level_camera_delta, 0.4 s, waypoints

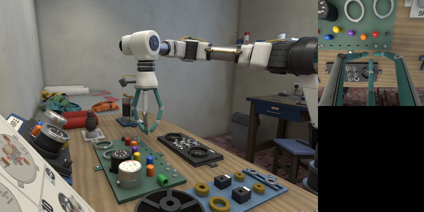R -40 217 645, 1 100 0, 4 0 100, 18, tips 0 -16 199, 13 8 199, -14 8 199. Camera 1126, 0 20 98, 100 -1 0

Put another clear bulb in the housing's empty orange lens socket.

R468532505500500501499t500500500i499500500m500500500
